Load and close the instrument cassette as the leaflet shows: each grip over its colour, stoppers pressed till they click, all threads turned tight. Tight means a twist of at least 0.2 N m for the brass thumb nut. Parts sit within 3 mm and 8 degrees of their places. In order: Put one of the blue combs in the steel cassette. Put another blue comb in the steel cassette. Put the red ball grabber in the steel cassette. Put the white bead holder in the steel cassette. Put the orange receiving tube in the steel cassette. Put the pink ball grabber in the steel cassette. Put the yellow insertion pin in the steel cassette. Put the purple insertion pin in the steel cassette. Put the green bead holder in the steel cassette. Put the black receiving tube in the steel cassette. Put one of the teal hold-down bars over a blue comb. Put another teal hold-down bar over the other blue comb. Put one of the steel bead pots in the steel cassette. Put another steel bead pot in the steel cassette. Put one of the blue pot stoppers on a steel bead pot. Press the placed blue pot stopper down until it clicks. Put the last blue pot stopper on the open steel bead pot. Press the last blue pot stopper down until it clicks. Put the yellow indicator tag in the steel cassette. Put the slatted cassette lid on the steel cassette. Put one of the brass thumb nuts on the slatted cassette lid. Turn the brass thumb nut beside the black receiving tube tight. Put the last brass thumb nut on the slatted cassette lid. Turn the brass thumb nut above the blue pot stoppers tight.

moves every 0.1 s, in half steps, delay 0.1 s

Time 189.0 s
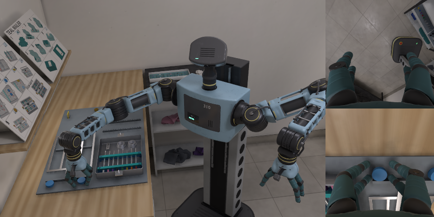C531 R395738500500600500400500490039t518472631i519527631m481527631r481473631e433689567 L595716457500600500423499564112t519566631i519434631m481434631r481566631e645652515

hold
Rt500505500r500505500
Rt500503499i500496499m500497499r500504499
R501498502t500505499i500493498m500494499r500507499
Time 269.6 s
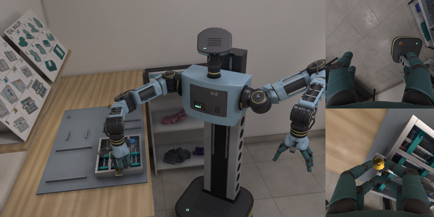C531 R442727507500600500458500591018t519481630i519516630m481506628r481495628e442690582 L618717493500600500415499553112t519566631i519434631m481434631r481566631e659651557

R500500500499520498500
R499500503
hold
hold
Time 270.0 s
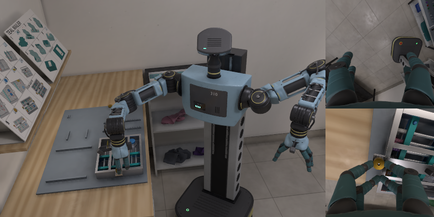C531 R442727507500600500471500596018t519481630i519516630m481506628r481495628e442690582 L618716493500600500415499553112t519566631i519434631m481434631r481566631e659651557

R498500504500492500500t500508498i500488496m500492497r500507497
R497500507500476500500t500499500i500499500m500499500r500499500
R494498512500438500500t500498500i500502500m500502500r500498500
R490496514500398500500t500496500i500504500m500504500r500496500
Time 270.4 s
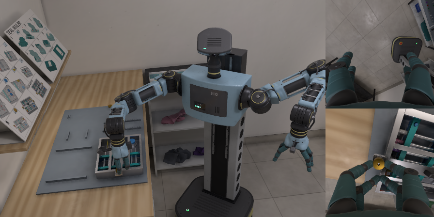C531 R442727507500600500460500592022t519479630i519517631m481507629r481493629e442690582 L618716493500600500415499553112t519566631i519434631m481434631r481566631e659651557

R486496515500368500500m500504500
R483494514500354500500e491486511
R479494512500350500500t500501500i500502500m500509501r500490501
R477496509500350500500i500502500m500510502r500489502
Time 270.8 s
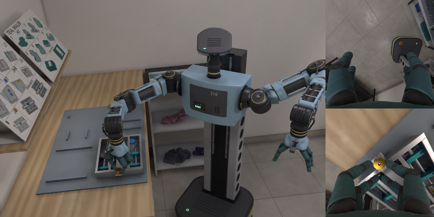C531 R439726509500600500409500540028t519476630i519520631m481512629r481489629e441688584 L618716493500600500415499553112t519566631i519434631m481434631r481566631e659651557

R476498504499348498500i500502500m500510502r500489502
R478498500499348498500i500502500
R478498496500348500500t499500501m500504501r500496501
R482498491498348501500e506486488
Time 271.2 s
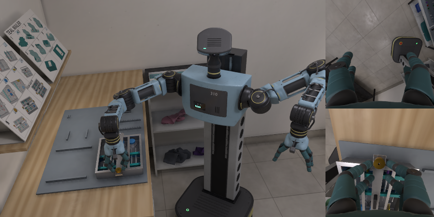C531 R436726509501600500405501469028t519477630i519522631m481521631r481479630e440687584 L618716493500600500415499553112t519566631i519434631m481434631r481566631e659651557

R484498487498348501500e509482482
R487498485500348500500m500501500r500499500
R490500482500348500500
R495500479500348500500
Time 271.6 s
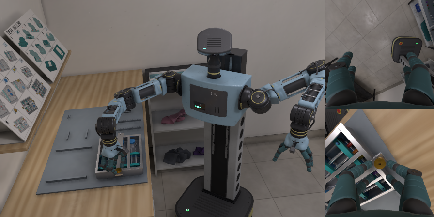C531 R433726507500600500468501405029t518477631i519523631m481523631r481478631e442685581 L618716493500600500415499553112t519566631i519434631m481434631r481566631e659651557

R501500480498348501500
R505498479498348501500
R509498482498350501500e515490480
R513498484500350500500e518490480
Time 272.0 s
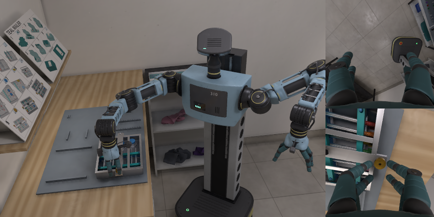C531 R433726503500600500549500413029t518477631i519523631m481523631r481477631e445684578 L618716493500600500415499553112t519566631i519434631m481434631r481566631e659651557

R516498489500348500500e514492485
R519500492500348500500e510494490
R522500497500348500500e504498495
R523500501500348500500e502498499
